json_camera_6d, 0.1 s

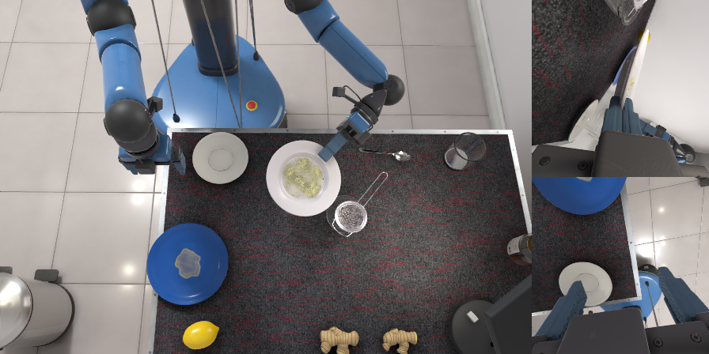R -238 -22 941, -1 33 94, -100 -1 0, 94. L 146 -55 1055, -70 71 4, -1 5 -100, 4. Camera 1076, 0 -33 -94
{"right": {"position": [-0.238, -0.022, 0.941], "rotation": [-0.004, 0.943, -0.333, -1.000, -0.006, -0.003], "gripper": 0.094}, "left": {"position": [0.146, -0.055, 1.055], "rotation": [0.715, 0.699, 0.028, -0.007, 0.047, -0.999], "gripper": 0.004}}

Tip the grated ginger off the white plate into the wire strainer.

{"right": {"position": [-0.238, -0.022, 0.941], "rotation": [-0.004, 0.943, -0.333, -1.000, -0.006, -0.004], "gripper": 0.094}, "left": {"position": [0.174, -0.044, 1.043], "rotation": [0.675, 0.723, 0.146, 0.105, 0.102, -0.989], "gripper": 0.000}}
